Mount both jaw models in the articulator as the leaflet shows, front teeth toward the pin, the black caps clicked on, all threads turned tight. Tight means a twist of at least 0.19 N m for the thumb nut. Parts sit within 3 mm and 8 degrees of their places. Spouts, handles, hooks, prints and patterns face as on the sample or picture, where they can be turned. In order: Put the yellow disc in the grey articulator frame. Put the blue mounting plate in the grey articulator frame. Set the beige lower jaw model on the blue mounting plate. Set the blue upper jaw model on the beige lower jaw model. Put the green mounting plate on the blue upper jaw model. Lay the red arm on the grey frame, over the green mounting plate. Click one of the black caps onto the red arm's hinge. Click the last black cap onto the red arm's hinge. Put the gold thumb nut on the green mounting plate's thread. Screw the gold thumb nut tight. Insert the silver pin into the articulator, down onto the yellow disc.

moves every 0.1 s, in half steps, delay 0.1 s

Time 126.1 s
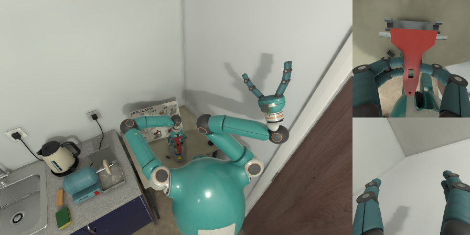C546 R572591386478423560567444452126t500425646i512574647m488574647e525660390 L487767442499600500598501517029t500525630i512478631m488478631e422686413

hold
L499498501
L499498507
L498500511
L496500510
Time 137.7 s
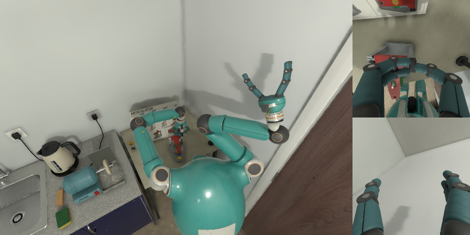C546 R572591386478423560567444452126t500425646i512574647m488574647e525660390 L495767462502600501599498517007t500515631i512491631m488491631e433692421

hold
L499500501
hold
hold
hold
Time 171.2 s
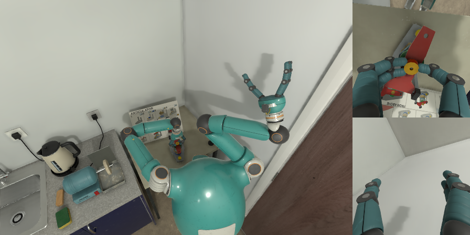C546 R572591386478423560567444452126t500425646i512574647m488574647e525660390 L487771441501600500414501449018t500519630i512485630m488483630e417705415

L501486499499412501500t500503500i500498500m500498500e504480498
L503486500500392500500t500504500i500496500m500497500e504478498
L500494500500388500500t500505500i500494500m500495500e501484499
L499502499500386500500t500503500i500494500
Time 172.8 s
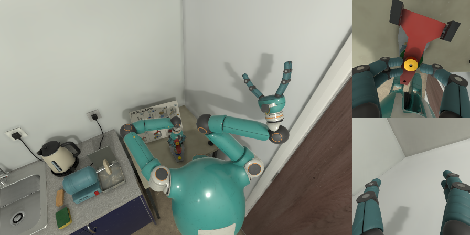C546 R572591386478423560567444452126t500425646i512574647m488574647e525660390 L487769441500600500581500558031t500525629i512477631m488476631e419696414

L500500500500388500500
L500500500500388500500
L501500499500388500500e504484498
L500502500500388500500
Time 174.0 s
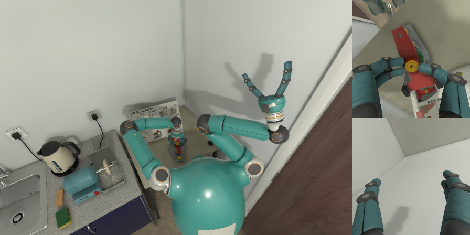C546 R572591386478423560567444452126t500425646i512574647m488574647e525660390 L487769441500600500401500515024t500521629i512480631m488480631e421689413

Lt500503500i500505500m500505500
L500502500500496500500i500505500m500505500
Li500500499m500505500
L500500500i500499500m500505500
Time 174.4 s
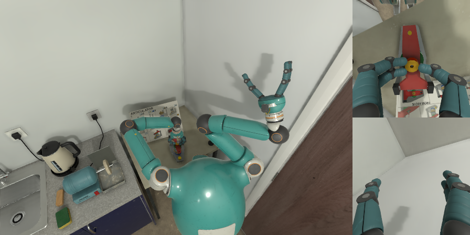C546 R572591386478423560567444452126t500425646i512574647m488574647e525660390 L487769441500600500400500494020t500523629i512485631m488485631e421687413

L500500500500508500500t500495499i500503499m500502499
L500502500500538500500t500490496i500507497m500505496
L499504499500572500500
L499504499500588500500t500491496i500508497m500506496
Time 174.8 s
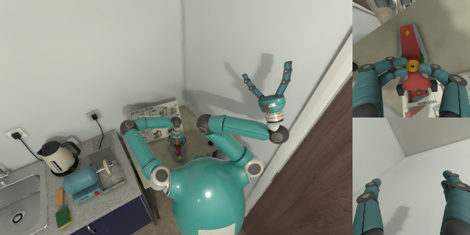C546 R572591386478423560567444452126t500425646i512574647m488574647e525660390 L487769441500600500402500521019t500521629i512485630m488486631e421689413

L499504499500592500500t500490496i500509496m500508496
L500506500500592500500t500488494i500511495m500509494
L500506500500592500500t500486493i500512494m500511494
L500504500500592500500t500485492i500513493m500512493
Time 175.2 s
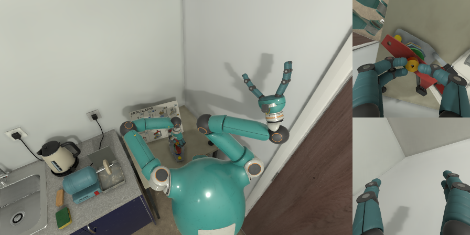C546 R572591386478423560567444452126t500425646i512574647m488574647e525660390 L487769441500600500430500571018t500521629i512485630m488486631e420691413

L499504499500594500500t500484492i500514493
L500504500500594500500
L500502500500592500500
L500502500500592500500
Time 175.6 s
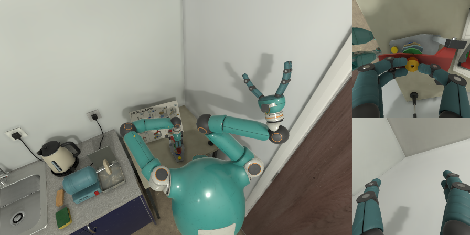C546 R572591386478423560567444452126t500425646i512574647m488574647e525660390 L487769440500600500499500600018t500521629i512484630m488486631e419694414

L497504500500592500500
L497504500500592500500
L499502501500592500500
L500502500500594500500
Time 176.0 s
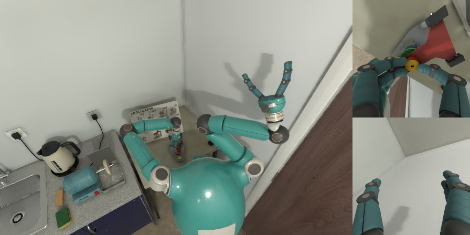C546 R572591386478423560567444452126t500425646i512574647m488574647e525660390 L487769440500600500561500579018t500521629i512484631m488486631e418697414

L500504500500594500500
L500504500499592501500
L500504500499592501500
L500504500500592500500
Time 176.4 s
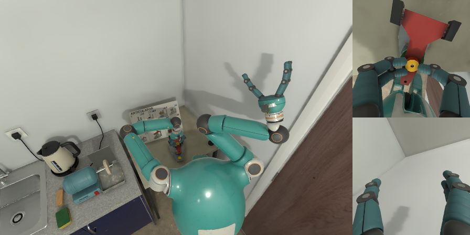C546 R572591386478423560567444452126t500425646i512574647m488574647e525660390 L487769441500600500597500523018t500521629i512484631m488486631e417700414

L500506500499592499500
L499506499500592500500
L499506499500594500500
L500506500499594501500
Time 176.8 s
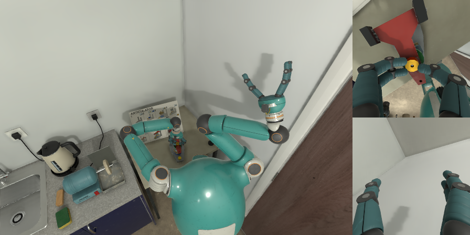C546 R572591386478423560567444452126t500425646i512574647m488574647e525660390 L487769441501600500590500457018t500521629i512484631m488486631e417702414

L500506500499592501500
L499508499500592500500
L499508499500592500500
L499508499499592501500
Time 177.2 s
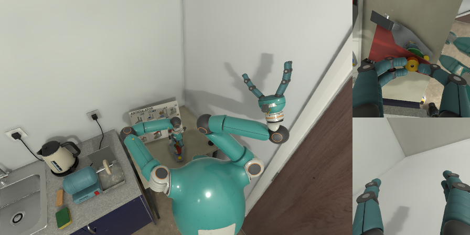C546 R572591386478423560567444452126t500425646i512574647m488574647e525660390 L487769441501600501544500410018t500521629i512484631m488486631e417704414

L499508499499592501500
L499508499499592501500
L499508499499594501500
L499508499500594500500
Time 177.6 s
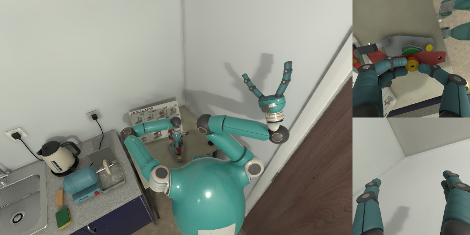C546 R572591386478423560567444452126t500425646i512574647m488574647e525660390 L487769441500600500486500401018t500521629i512484630m488486631e417706415

L499508499500592500500
L499508499499592501500
L499508499499592501500
L499508499499572501500
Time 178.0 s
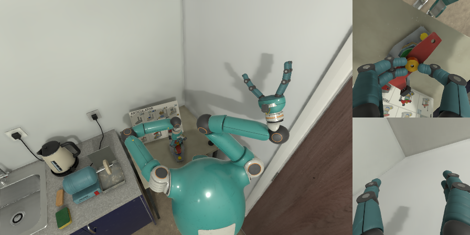C546 R572591386478423560567444452126t500425646i512574647m488574647e525660390 L487769441500600500427500432018t500521629i512484630m488486631e416708415

L499508499500536500500
hold
hold
L500506500499500501500t500488494i500512494m500510495
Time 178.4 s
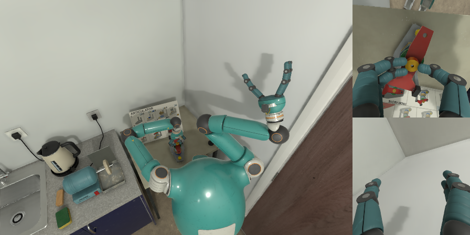C546 R572591386478423560567444452126t500425646i512574647m488574647e525660390 L487769441500600500413501451018t500521629i512484630m488486631e416709415

L499502499499494501500t500496498i500504498m500503498
L500502497500454500500t500501500i500499500m500499500
L500502497500412500500t500502500i500498500m500498500e500490497
L500502497500392500500t500504500i500496500m500496500
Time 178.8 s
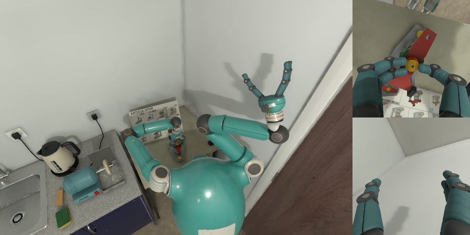C546 R572591386478423560567444452126t500425646i512574647m488574647e525660390 L487769441500600500433500426020t500522629i512484630m488485631e417708415

L500500500500386500500t500505500i500495500m500495500
L500502500500386500500i500494500m500492499
L500500500500388500500t500501500m500492499
L500500500500388500500i500497500m500496499e500488500
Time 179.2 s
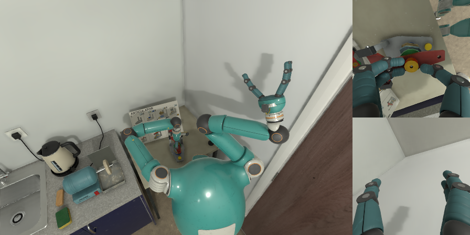C546 R572591386478423560567444452126t500425646i512574647m488574647e525660390 L487769441500600500509500400031t500526629i512478631m488478630e417707415

L500500500500386500500m500499500
L500500500500386500500
L500498500500388500500
L500500500500388500500e501490499
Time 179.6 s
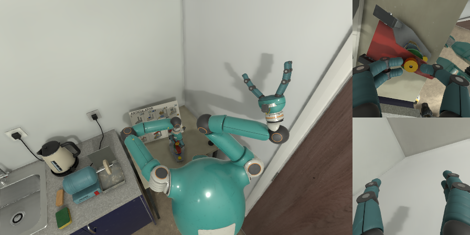C546 R572591386478423560567444452126t500425646i512574647m488574647e525660390 L487769440500600499580500440031t500525629i512477631m488476630e417705415

L500502500500388500500
L500500500500386500500t500499500
L500500500500386500500
L500500500500388500500e503488500
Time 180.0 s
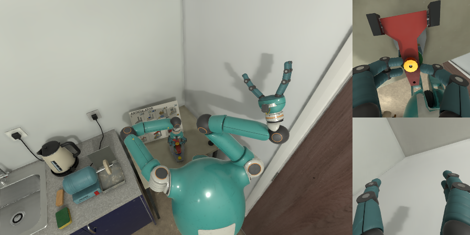C546 R572591386478423560567444452126t500425646i512574647m488574647e525660390 L487769440500600500600500508031t500525629i512477631m488477630e417704414

L500502500500388500500
L500500500500386500500
L500500500500386500500
L500500500499388501500e506488500
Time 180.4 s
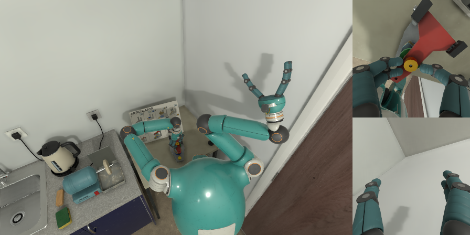C546 R572591386478423560567444452126t500425646i512574647m488574647e525660390 L487769440501600500553500585030t500524629i512477631m488477630e417702414

L500500500499388501500
L501500501500388500500
L500502500500386500500
L500500500500386500500
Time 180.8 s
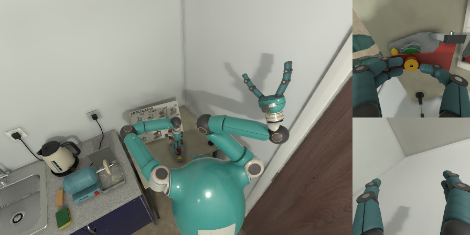C546 R572591386478423560567444452126t500425646i512574647m488574647e525660390 L487769441500600500473501596030t500524629i512477631m488477630e418700414

L500500500500388500500e506484500
L500500500500388500500
L500498500500386500500t500496500i500504500m500504500
L500500500500386500500t500495500i500505500m500505500
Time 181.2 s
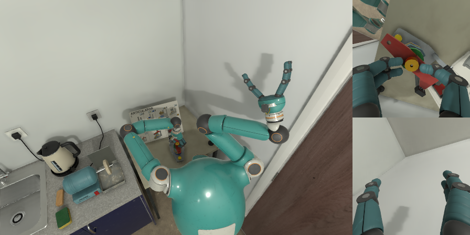C546 R572591386478423560567444452126t500425646i512574647m488574647e525660390 L487769441500600500411500545029t500524629i512477631m488477630e418697414

L500500500500396500500i500505500
L500500500500434500500t500497500i500505500m500505500
Lt500503500i500505500m500505500
L501502499500496500500i500505500m500505500
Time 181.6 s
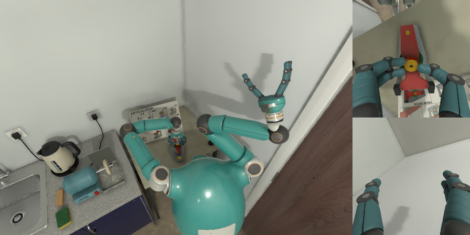C546 R572591386478423560567444452126t500425646i512574647m488574647e525660390 L487769441500600500400500496020t500520629i512483631m488483630e418696414

Li500500499m500505500
Li500499500m500505500
Lt500498500i500501500m500500499
L499502501500520500500t500493498i500505499m500503498
L497504500500556500500t500490496i500508497m500505496
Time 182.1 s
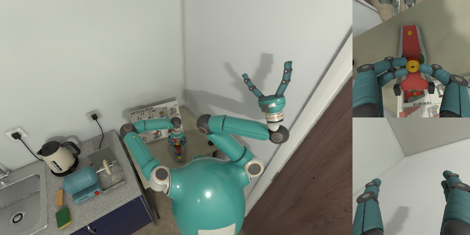C546 R572591386478423560567444452126t500425646i512574647m488574647e525660390 L487769440500600500400500498020t500523629i512485630m488486631e418697414

L499504499500582500500t500489495i500509496m500508496
L501504499500592500500t500488494i500510495m500509495
L501504499499594501500t500486493i500512494m500511494
L499504499499592501500t500485492i500513493m500512493
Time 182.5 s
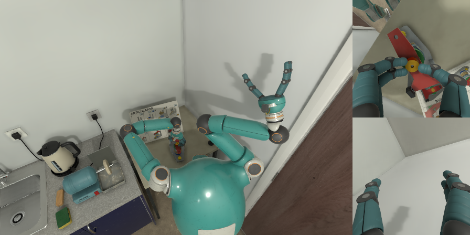C546 R572591386478423560567444452126t500425646i512574647m488574647e525660390 L487769440500600500411500546019t500521629i512485630m488486630e418698414

L499504499500592500500t500484492i500514493
L499504499500594500500
L500504500500594500500
L500504500500594500500
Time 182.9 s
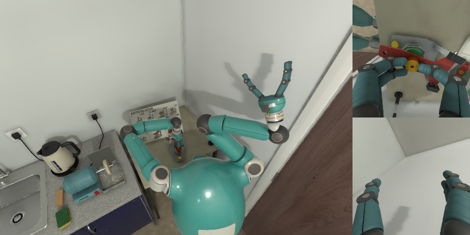C546 R572591386478423560567444452126t500425646i512574647m488574647e525660390 L487769440500600500467500595018t500521629i512485631m488486630e417701414

L500504500499592499500
L499502499499592499500
L499502499500594500500
L499502499500594500500
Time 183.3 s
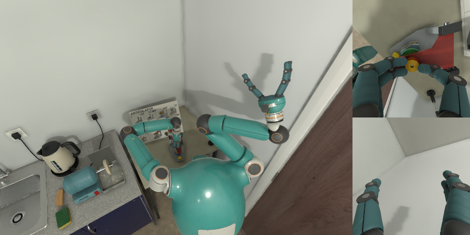C546 R572591386478423560567444452126t500425646i512574647m488574647e525660390 L487769440500600500534500594018t500521629i512485631m488486630e417703414

L500502500500592500500
L499504501500592500500
L500504500500592500500
L500504500500594500500
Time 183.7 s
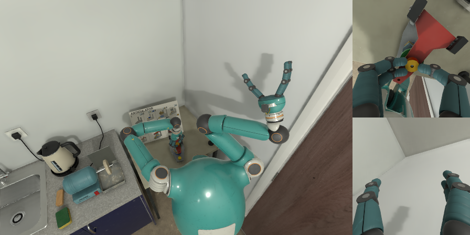C546 R572591386478423560567444452126t500425646i512574647m488574647e525660390 L487769440500600500581500559018t500521629i512485631m488486630e416705414

L500504500499594501500
L500504500499592501500
L500506500500592500500
L499506499500592500500
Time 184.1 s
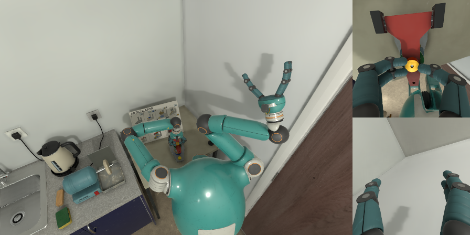C546 R572591386478423560567444452126t500425646i512574647m488574647e525660390 L487769441500600500599500487018t500521629i512485631m488486630e416707415

L499506499500592500500
L500506500499594501500
L500506500499594501500
L500506497500592500500
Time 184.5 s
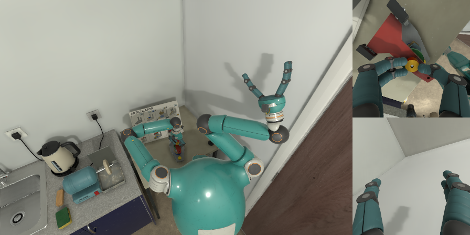C546 R572591386478423560567444452126t500425646i512574647m488574647e525660390 L487770441500600500569500428018t500521629i512485631m488486630e416709415

L500506497500592500500
L499508499499594501500
L499508499499594501500
L500510497499592501500
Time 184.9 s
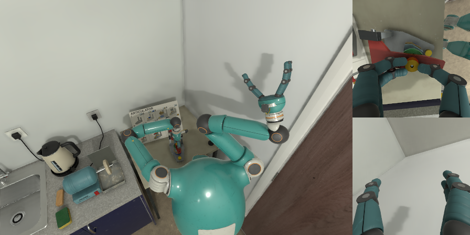C546 R572591386478423560567444452126t500425646i512574647m488574647e525660390 L487770441500600500517500401018t500521629i512485631m488486630e416710415

L500510497499592501500
L499508499497592500500
L499508499497592500500
L500508497500592500500
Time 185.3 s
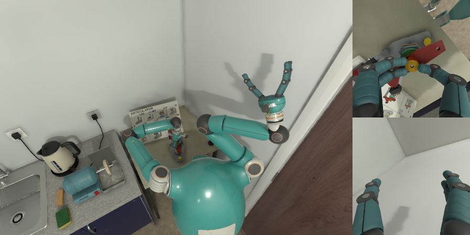C546 R572591386478423560567444452126t500425646i512574647m488574647e525660390 L487770441500600500444500417018t500521629i512485631m488486630e416712415

L500508497500588500500
L499508499500556500500
hold
L499508499499504501500i500515491m500512494
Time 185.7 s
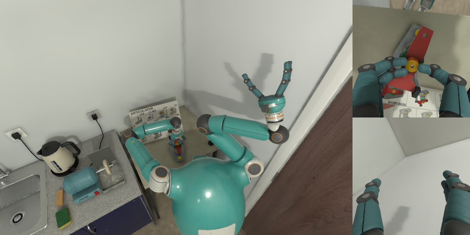C546 R572591386478423560567444452126t500425646i512574647m488574647e525660390 L487770441500600500411500454018t500521629i512485631m488486630e416713415

hold
hold
L499506499t500488494i500511494m500509496
L499502499500492500500t500496498i500504498m500503499
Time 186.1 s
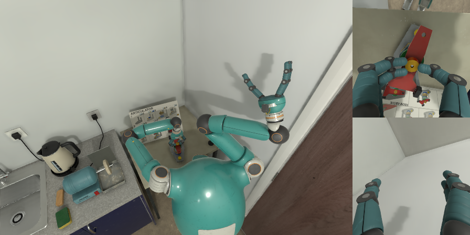C546 R572591386478423560567444452126t500425646i512574647m488574647e525660390 L487770441500600500411500454018t500521629i512485631m488486630e417713415

L499502499500454500500t500501500i500499500m500499500
L500500497500410500500t500502500i500498500m500498500
L500500497500390500500t500504500i500496500m500496500e499490499
L501500499500386500500t500505500i500495500m500495500
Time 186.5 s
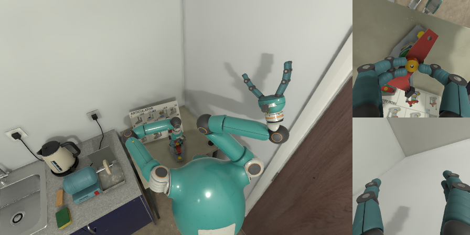C546 R572591386478423560567444452126t500425646i512574647m488574647e525660390 L487770441500600500430500428020t500522629i512484631m488485631e416713415

L500500500500386500500t500503500i500493500m500492500
L500500500500386500500i500495500
L500500500500386500500t500499501m500496500
L500502500500386500500e501492499
